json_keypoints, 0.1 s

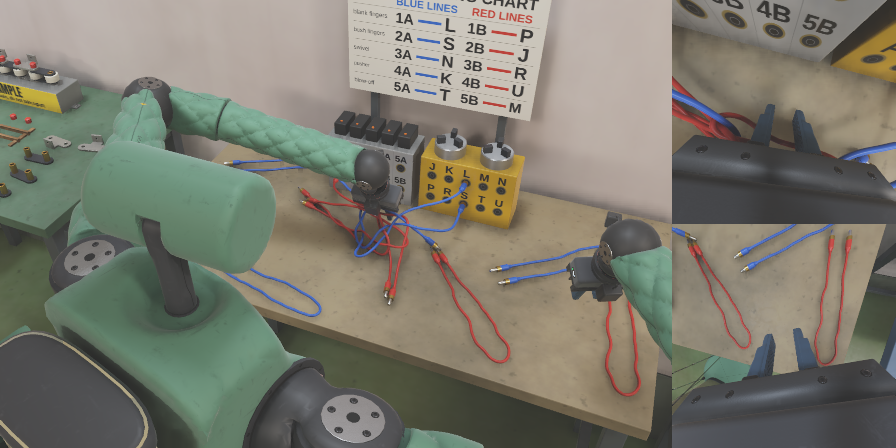R 677 -333 177, 32 27 -91, 65 -76 0, 27. L 784 196 37, 41 11 -91, 25 -97 0, 27. Base. Camera -256 -527 1076, 58 49 -65, 62 -78 -3
{"right": {"points": [639.0, -364.9, 286.4, 662.0, -314.7, 177.3, 692.1, -350.3, 177.2]}, "left": {"points": [735.2, 183.7, 145.7, 790.1, 173.8, 36.9, 778.4, 219.0, 36.9]}, "base": [0.0, 0.0, 0.000]}

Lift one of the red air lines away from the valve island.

{"right": {"points": [638.6, -365.0, 286.6, 661.6, -314.8, 177.6, 691.7, -350.4, 177.5]}, "left": {"points": [723.9, 180.2, 145.2, 779.0, 170.4, 36.5, 767.3, 215.4, 36.5]}}
